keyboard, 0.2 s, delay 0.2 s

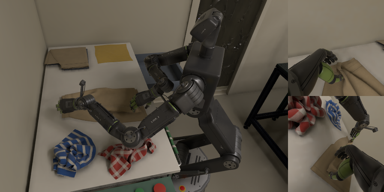R 35 890 892, -15 94 30, -93 -3 -36, 60, tips 15 10 124, 21 84 125, 4 84 125, -12 85 122, -28 86 109. L -368 890 902, -17 75 63, 98 6 20, 54, tips 15 -14 125, 21 -83 126, 4 -83 126, -13 -82 122, -27 -84 110. Base. Camera 1759, 4 66 75, 100 -6 0

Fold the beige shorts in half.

R> a4 r22 w4 k3 q1 j1 z5 thumb 0 -2 0 middle 0 1 0 ring 0 1 0 L> d5 r21 w2 k6 z11 thumb 0 1 0 index 0 -1 0 middle 0 -1 0 ring 0 -2 0
